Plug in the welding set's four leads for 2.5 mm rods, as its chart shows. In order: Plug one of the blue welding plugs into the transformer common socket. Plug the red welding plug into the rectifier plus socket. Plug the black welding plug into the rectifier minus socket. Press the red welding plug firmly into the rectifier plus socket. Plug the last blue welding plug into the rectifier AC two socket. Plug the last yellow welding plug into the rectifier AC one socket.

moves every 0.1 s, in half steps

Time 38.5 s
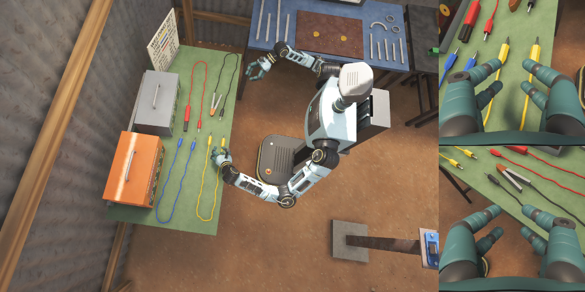C572 R560813461431560459449500586026t519479631i519521631m481521631r481479631e664817488 L517829349480562576597524506027t519521631i519478631m481478631r481522631e600813285

L568470508499542462500e463488520
L561468501500538470500e467488519
L552470499500532476500e473488516
L541474496500526482500e478490515
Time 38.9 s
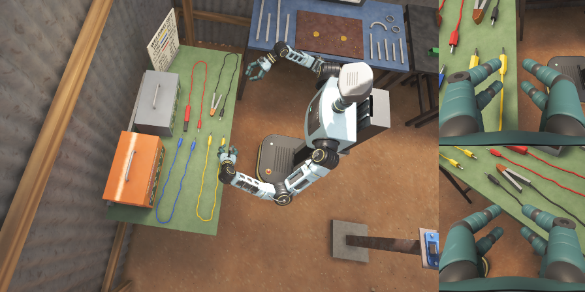C572 R560813461431560459449500586026t519479631i519521631m481521631r481479631e664817488 L528824349509563577599505484027t519521631i519478631m481478631r481522631e595811288

L531480496499520486500
L520486496500514492500
hold
hold
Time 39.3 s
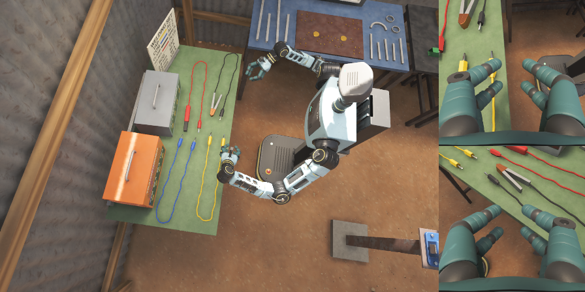C572 R560813461431560459449500586026t519479631i519521631m481521631r481479631e664817488 L532822349518562576597500476027t519521631i519478631m481478631r481522631e593810290

hold
hold
B504499500
B512498501
B523497502
